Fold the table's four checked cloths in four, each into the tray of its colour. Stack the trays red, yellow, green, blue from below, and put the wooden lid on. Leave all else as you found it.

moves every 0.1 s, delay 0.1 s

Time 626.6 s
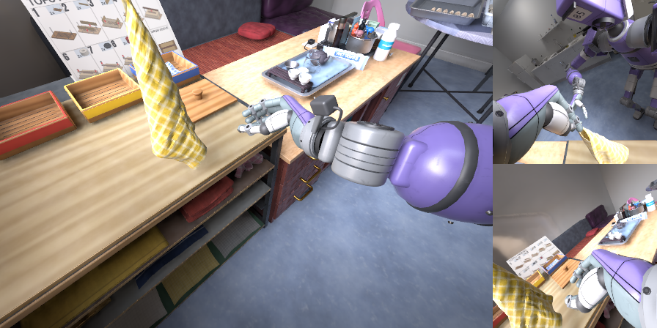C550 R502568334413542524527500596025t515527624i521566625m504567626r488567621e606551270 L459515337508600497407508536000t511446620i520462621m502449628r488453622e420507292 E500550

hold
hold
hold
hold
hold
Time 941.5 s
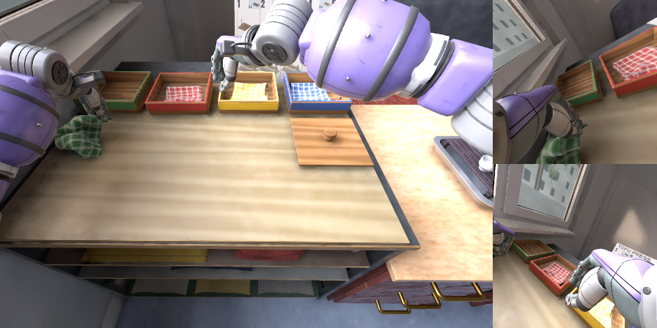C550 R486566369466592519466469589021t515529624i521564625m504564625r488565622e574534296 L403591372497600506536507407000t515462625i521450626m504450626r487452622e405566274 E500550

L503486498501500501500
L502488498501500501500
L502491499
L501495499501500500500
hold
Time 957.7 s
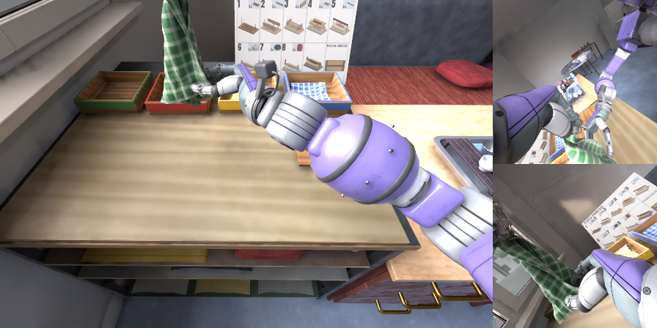C550 R479557350405518525526500597024t515527624i521566625m504566625r488567622e580572279 L475515347521598498403521511000t514459625i522449626m503448627r487452622e428514297 E500550

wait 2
Rt500502500i500499500m500498500r500498500
Rt500505500i500496500m500495500r500495500
hold
Rt500504500i500496500m500495500r500495500
Rt500504500i500496500m500495500r500495500
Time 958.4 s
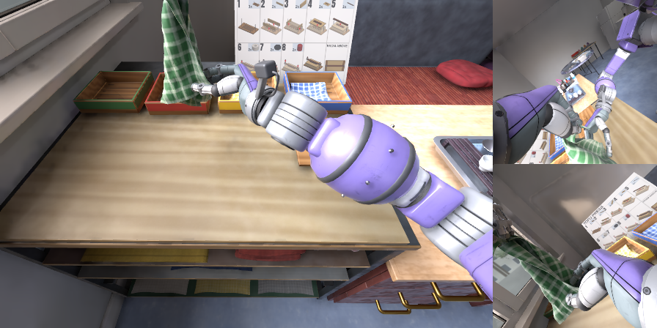C550 R479557350405518525526500597017t515531624i521563625m504563625r488563622e580572279 L475515347521598498403521511000t514459625i522449626m503448627r487452622e428514297 E500550

Ri500496500m500495500r500495500
Rt500504500i500496500m500495500r500495500
Rt500504500i500496500m500495500r500495500
Rt500504500i500496500m500495500r500495500
Rt500504500i500496500m500495500r500495500
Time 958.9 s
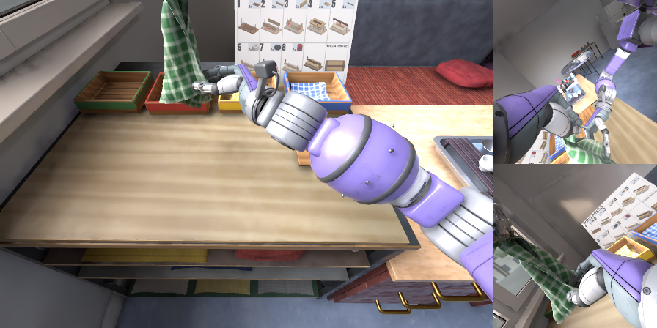C550 R479557350405518525526500597006t515536624i521558625m504555625r488556622e580572279 L475515347521598498403521511000t514459625i522449626m503448627r487452622e428514297 E500550

Rt500504500i500495500m500495500r500495500
Rt500504500i500495500m500494500r500495500
Rt500505500i500495500r500496500
Rt500507500i500494499
Rt500509497i499495498m501495498
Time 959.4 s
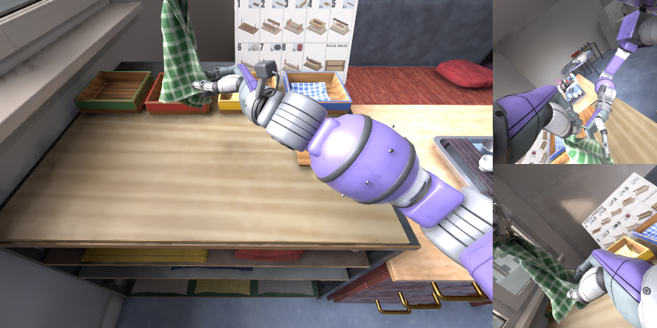C550 R479557350405518525526500597000t515538625i521553626m503550627r488549622e580572279 L475515347521598498403521511000t514459625i522449626m503448627r487452622e428514297 E500550

Rt502525489i498485494m501491495
Rt504540478i497476488m502487492
Rt506546473i497474486m502486491
hold
hold
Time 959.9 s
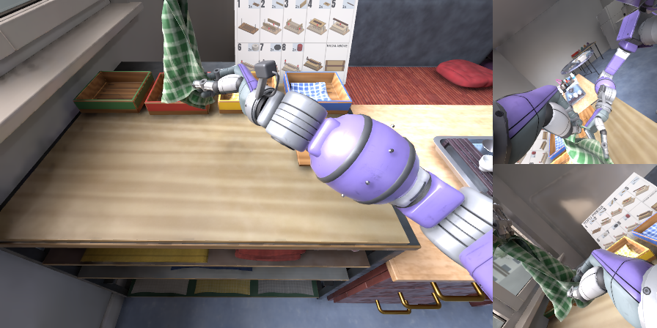C550 R479557350405518525526500597000t516542625i521552626m503545624r488547622e580572279 L475515347521598498403521511000t514459625i522449626m503448627r487452622e428514297 E500550

Rt505542474
hold
hold
hold
hold
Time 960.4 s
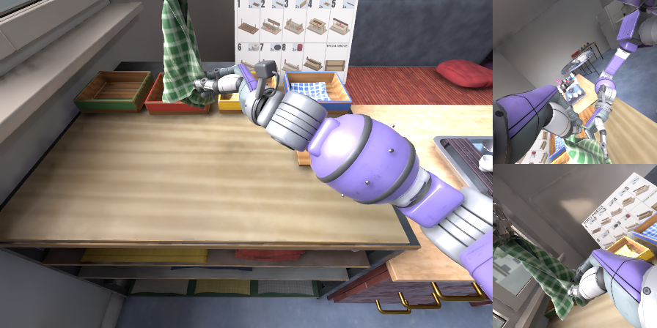C550 R479557350405518525526500597000t516543625i522552626m504544624r488547622e580572279 L475515347521598498403521511000t514459625i522449626m503448627r487452622e428514297 E500550

hold
R504499499499501497500 L501499500500498500500
R508496499499502493500 L502499500500495500500
R514492498498504489500 L503498499500492500500
R518490498496505486500e514472510 L503499499500490500500
R521489498495505485500e515468510 L502499499500490500500e486504495
R521488497496505484500e512468509 L501500500500490500500
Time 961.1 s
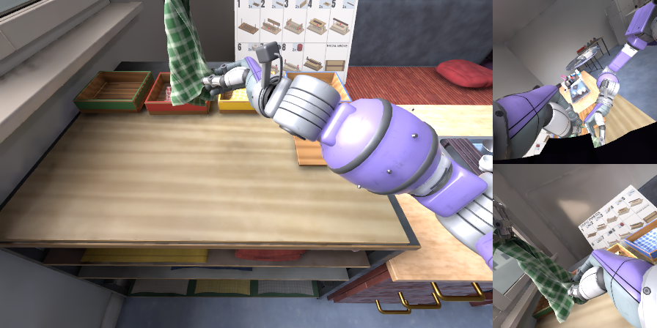C550 R484555350410532529530500595000t516543625i522552626m504544624r488547622e584565282 L476515347521598500402521501000t514459625i522449626m503448627r487452622e424516296 E500550

R523486497496505484500 L500501500500489500500
R523486497496505484500 L499503500500489500500
R524484497495505484500 L499504500500489499500
R524482496495505483500m501491494 L499505501500488499500
R524480497495505483500 L499507501500489500500
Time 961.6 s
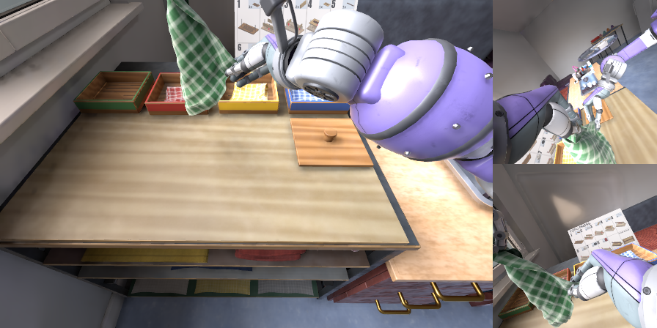C550 R496549348425557533539497592000t516543625i522553626m504543623r488547622e589550286 L476516348521598504404521483000t514459625i522449626m503448627r487452622e417519293 E500550

R524479497496504484500e503467505 L498510501499489500500
R523476497496505484500 L499511500500489500500
R520476497496505484500 L500512500500489500500
R518474497495505484500 L503513501500489500500
R517475497495505484500 L506514501500489500500
